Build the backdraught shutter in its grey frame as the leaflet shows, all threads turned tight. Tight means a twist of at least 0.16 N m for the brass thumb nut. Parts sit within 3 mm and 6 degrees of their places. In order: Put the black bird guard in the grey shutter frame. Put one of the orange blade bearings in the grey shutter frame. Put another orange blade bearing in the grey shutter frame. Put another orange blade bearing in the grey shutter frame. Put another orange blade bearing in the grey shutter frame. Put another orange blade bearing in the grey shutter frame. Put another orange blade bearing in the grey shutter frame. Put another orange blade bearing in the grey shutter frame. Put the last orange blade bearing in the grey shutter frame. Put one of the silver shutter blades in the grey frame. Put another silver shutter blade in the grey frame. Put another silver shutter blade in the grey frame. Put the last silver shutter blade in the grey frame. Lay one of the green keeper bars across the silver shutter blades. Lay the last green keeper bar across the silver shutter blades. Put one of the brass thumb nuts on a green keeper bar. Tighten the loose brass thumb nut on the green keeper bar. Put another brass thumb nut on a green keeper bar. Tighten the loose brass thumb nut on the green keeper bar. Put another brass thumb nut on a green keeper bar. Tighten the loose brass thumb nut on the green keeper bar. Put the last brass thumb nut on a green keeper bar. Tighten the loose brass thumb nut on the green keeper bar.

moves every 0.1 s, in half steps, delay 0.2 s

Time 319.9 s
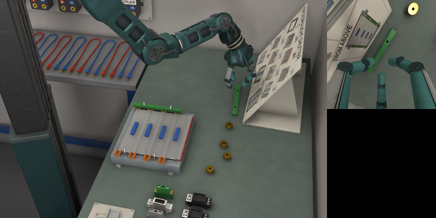C541 R555733547499600500402499522037t500473652i523513652m477513652e481672517

R500558500
R502542501501500498500
R502530501
R500516500
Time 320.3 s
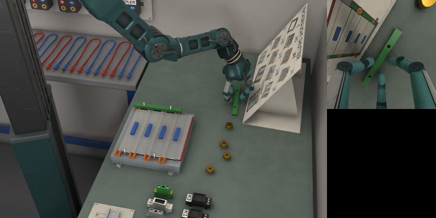C541 R554747547499600500402499522038t500472652i524514653m477514652e483670518

hold
hold
hold
Rt500505500i496498500m504498500
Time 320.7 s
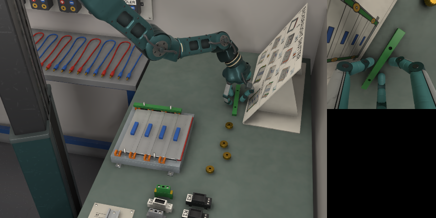C541 R554749547500600500402500522037t500473652i523513652m477513652e485669519

Rt500511500i491495500m509495500
Rt500512500i490494500m510494500
Rt500501499i498499499m502499499
Rt500503498i495497497m505497497
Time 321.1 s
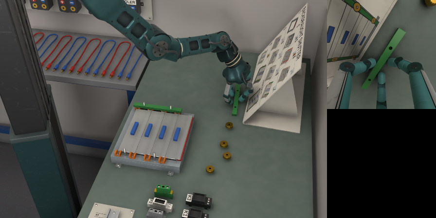C541 R555749547500600500402500522026t500479652i519511652m481511652e484669519

Rt500506496i492495495m508495495
R497496498i493496497
R497478498m506496498
R502450501t500507497i496497498m504497498
